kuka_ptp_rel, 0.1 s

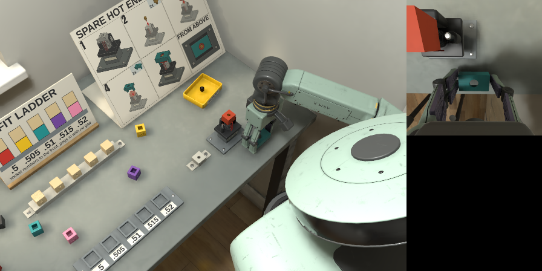R joints 94 95 -76 129 -77 97 -155, 543 -177 832, 0 1 -100, 20 -98 -1, 67. Torso joints 562. Base. Camera 8 360 1919, 47 -31 -82, -55 -83 0

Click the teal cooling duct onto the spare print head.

GRIP(45.6)
